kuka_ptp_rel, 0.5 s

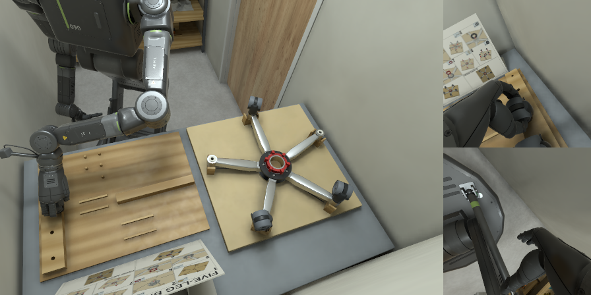R joints -22 4 -2 58 6 -66 60, -42 -211 488, -65 53 -54, 3 -69 -72, 96, tips 15 -12 123, 21 106 124, 4 106 125, -12 107 122, -28 104 102. L joints 67 16 -85 80 29 -76 104, 577 31 892, 12 -21 -97, -87 -48 0, 44, tips 15 -17 124, 24 -76 125, 6 -76 125, -10 -40 63, -21 -39 57. Torso joints 360. Base. Camera 817 523 1776, -55 -1 -84, -18 98 11

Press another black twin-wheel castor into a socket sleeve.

R: PTP_REL {A1 0.11, A2 -0.02, A3 -0.01, A4 -0.25, A5 -0.02, A6 0.14, A7 0.00}
L: PTP_REL {A1 5.29, A2 4.10, A3 3.41, A4 8.21, A5 5.84, A6 -7.08, A7 -2.37}
L: GRIP(28.9)
L: SET_thumb({thumb_x 0.1, thumb_y -2.1, thumb_z -1.1})
L: SET_index({index_x 0.0, index_y 2.2, index_z -1.5})
L: SET_middle({middle_x -0.7, middle_y 3.2, middle_z -1.1})
L: SET_ring({ring_x 0.1, ring_y 0.0, ring_z -4.2})
L: SET_little({little_x -0.2, little_y -1.1, little_z -3.9})
